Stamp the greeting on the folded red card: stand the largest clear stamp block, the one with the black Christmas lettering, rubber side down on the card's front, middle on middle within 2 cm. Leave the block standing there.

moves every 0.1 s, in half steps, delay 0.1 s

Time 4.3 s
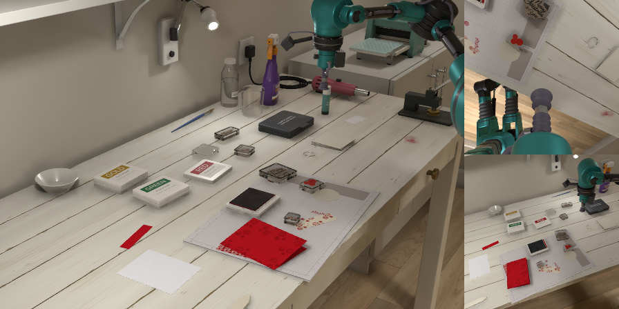C524 R555622628500600500481500598040e621584657

hold
R501500502
R500504509498502501500
R499510521496506502500
R497516533496510502500e509524513
R497524542494512501500e513532516
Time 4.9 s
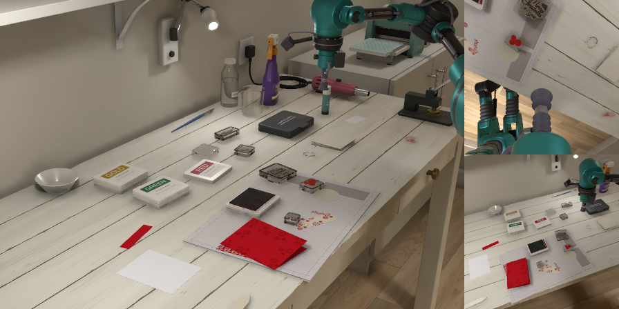C524 R555623630499600499483501598040e622586658

R496534545492514502500
R496544545491514500500e508556520
R491554539491514500500e500564518
R485564528492510497500e489570513
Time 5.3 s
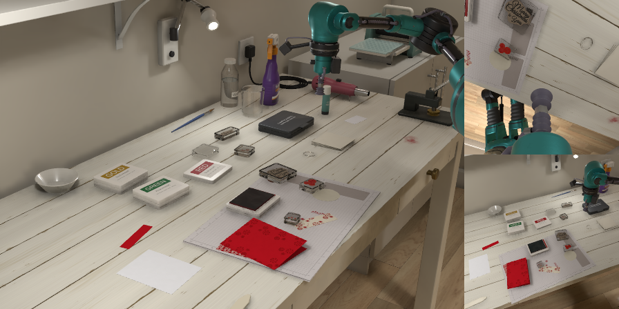C524 R554630640498600493493507599040e625596662

R480570513492506497500e481572507
R471570497494502497500e470570500
R466564482498496496500e459566494
R459558469501492497500e450560486
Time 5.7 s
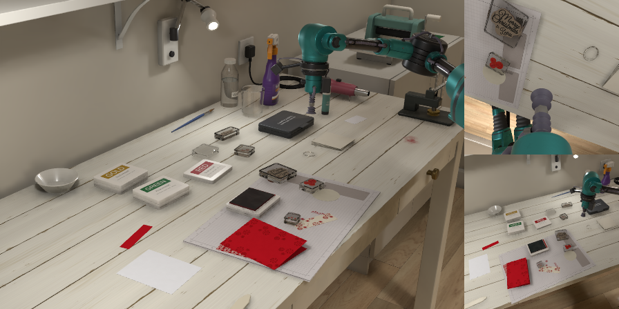C524 R550645643499599486498514599040e621611664

R456546460504490500500e447540480
R455534453509488500500e444528475
R458522454512488501500e446514474
R460514458511488503500e450508474
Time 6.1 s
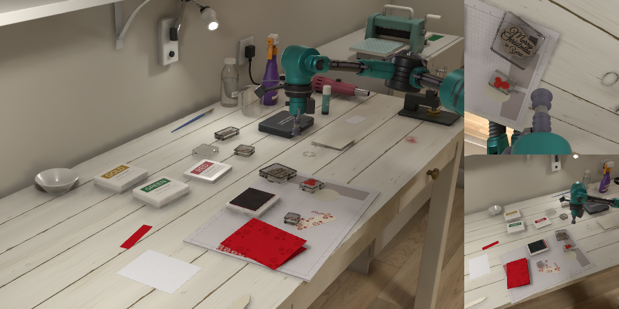C524 R540655635502599489491511599040e609621659

R465506464511488503500e461504477
R474502471511492503500e464498478
R480498479508494503500e476496485
R489500488505496502500
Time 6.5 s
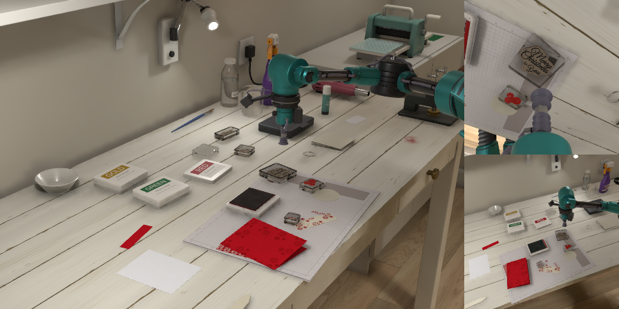C524 R532657626501600499482502598040e598622654

R495500496
hold
hold
R500522500
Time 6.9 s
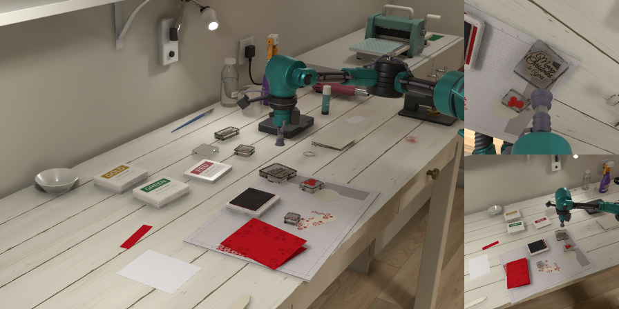C524 R531657625500600500481500598040e597622653

R499544498
R499554498
R500554500
R500546500
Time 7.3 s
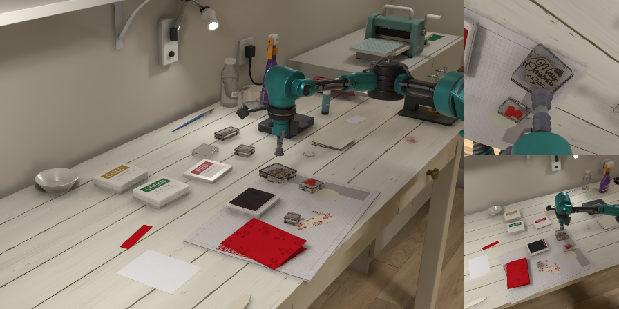C524 R531665625500600500481500598040e598624653

R500538500500500500460
R500532500
R500524500
R500514500
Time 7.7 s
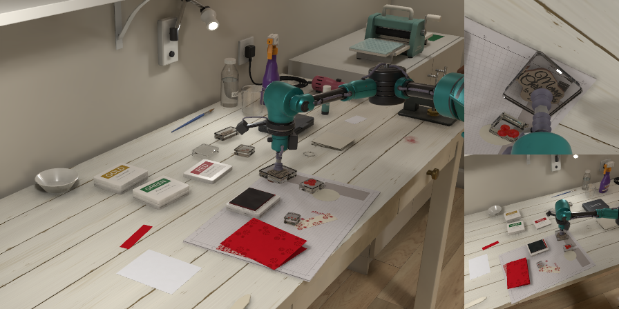C524 R531674625500600500481500598000e598627653

hold
hold
R500492500
R499474498
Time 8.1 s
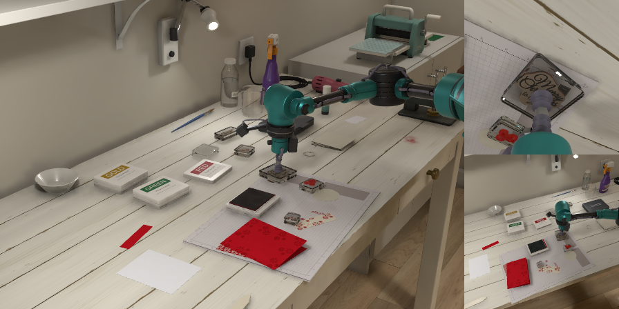C524 R531675625500600500481500598000e598627653

R499456494
R499452489
R499460485
R498472483
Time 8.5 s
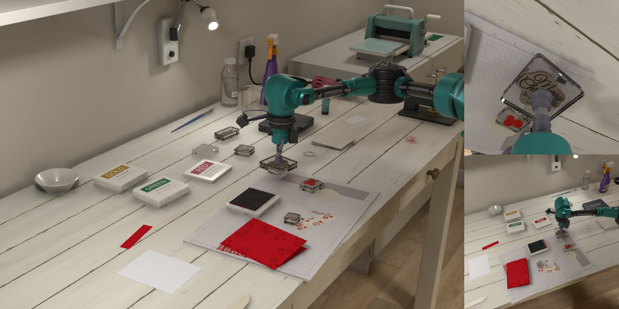C524 R531667624500600500481500598000e597626653

R498484488
hold
hold
hold
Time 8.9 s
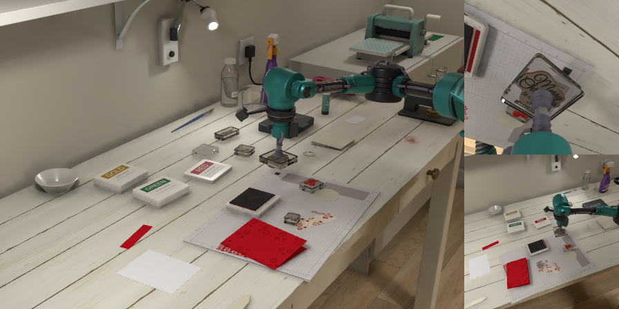C524 R530663621500600500481500598000e596625652

R497494477
R494490449e477496483
R490488424
R489488409
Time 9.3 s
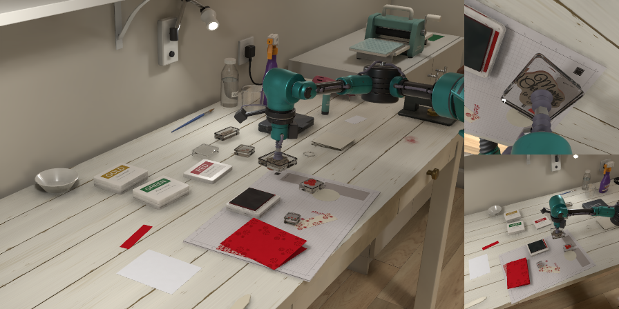C524 R529662614500600500481500598000e593625650

R487490401
R487492398
R487492398
R487494401
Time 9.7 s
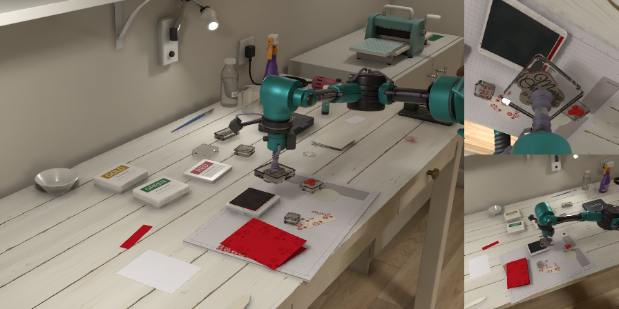C524 R526660592500600500481500598000e583627639

R488498400
R488500400e461498430
R487500401
R487504401
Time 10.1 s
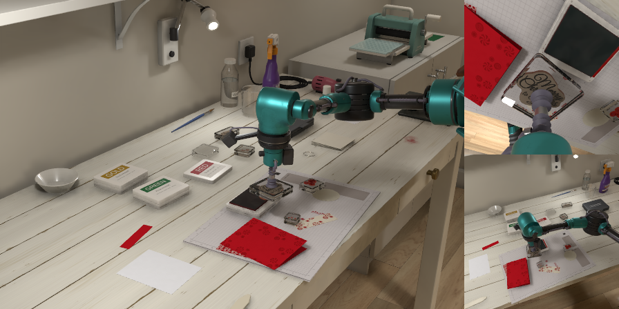C524 R523659570501600501481500598000e573628624

R488508407
R490512417
R493520434
R494530449
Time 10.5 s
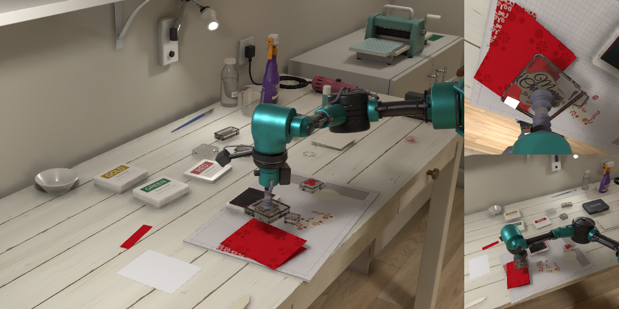C524 R520662550501600500481500598000e567628607

R496538471
R498540488
R500536496
R502532499
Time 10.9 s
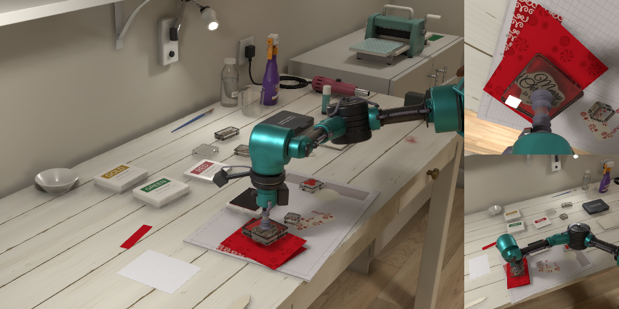C524 R520670545500600500481500598000e566632600

R500524500
R500516500e502502504
R500508500e499494503
Re501500502
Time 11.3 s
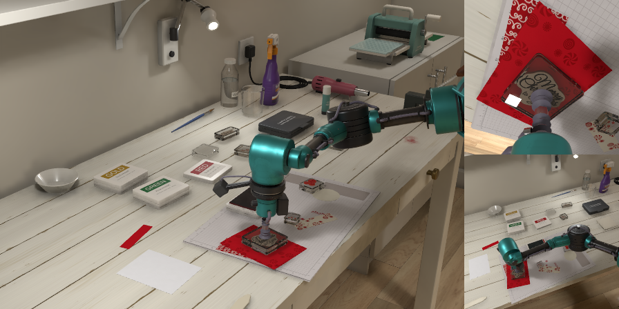C524 R520674545500600500481500598000e567634600

hold
hold
R501504502500500500530
hold
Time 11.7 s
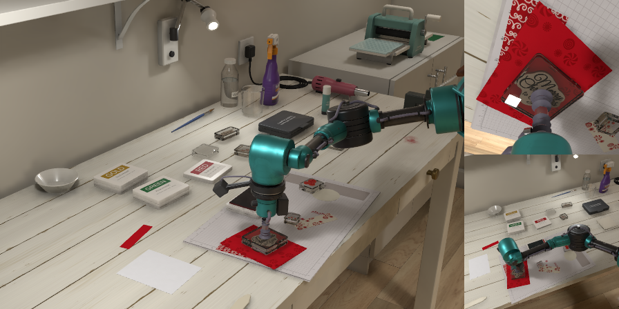C524 R520674545500600500481500598000e567634600

R500502500
R500498500
R500492500
R500486500
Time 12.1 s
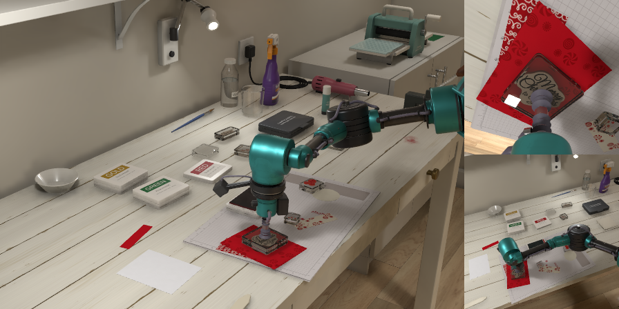C524 R520674545500600500481500598040e567634600

R500466500
R500444500
R500426500
R500420500e493454499
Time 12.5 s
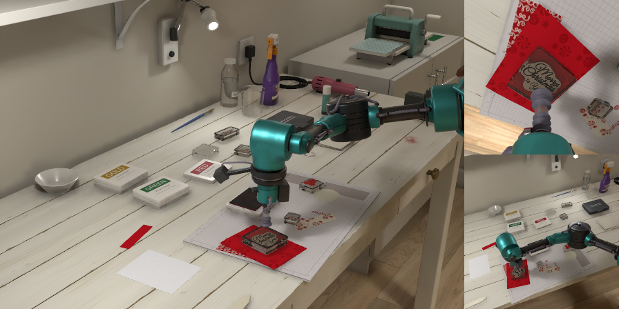C524 R520665545500600500481500598040e566631600

R500432500e493450499
R500450500e496456500
R500474500
hold
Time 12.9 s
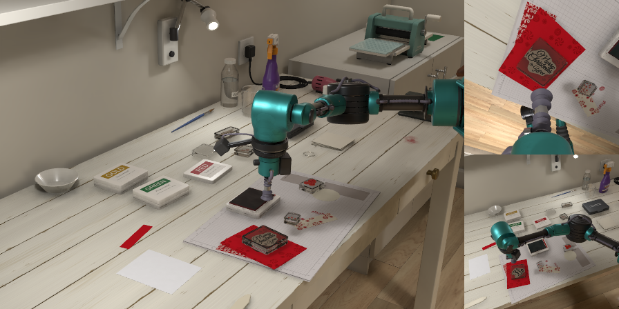C524 R520651545500600500481500598040e565621600

hold
R500500500
hold
hold
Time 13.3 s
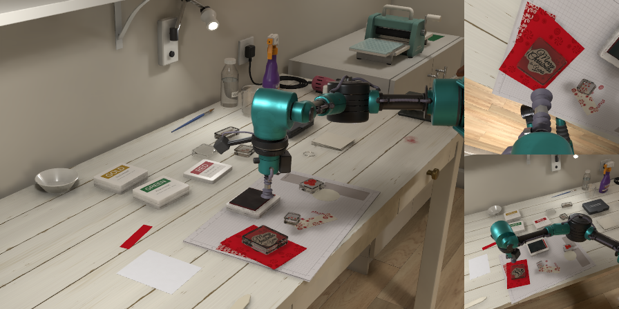C524 R520651545500600500481500598040e565620600

hold
hold
hold
hold
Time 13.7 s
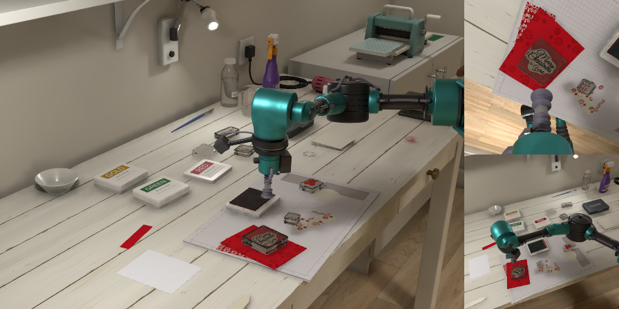C524 R520651545500600500481500598040e565620600

done
